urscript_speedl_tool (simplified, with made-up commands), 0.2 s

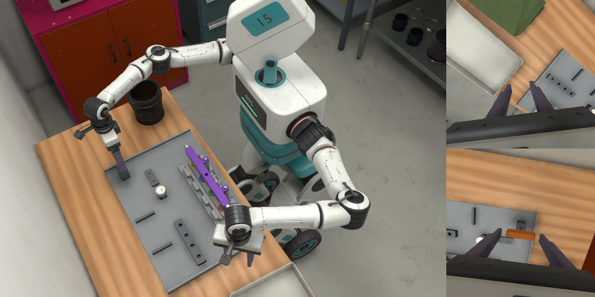R -448 1312 920, 0 100 0, -51 0 86, 104. L -12 1256 499, 0 100 0, -97 0 24, 50. Base. Camera 1464, -4 81 58, 100 5 0

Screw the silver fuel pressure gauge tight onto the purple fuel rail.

right: speedl(in_tool([-0.036, -0.061, -0.123, 0.00, 0.00, -0.30]), a=5)
right: rq_move(128)
left: speedl(in_tool([0.000, 0.000, 0.000, 0.00, 0.00, 0.00]), a=5)
left: rq_move(156)
set_base([0.000, 0.000, 0.00])
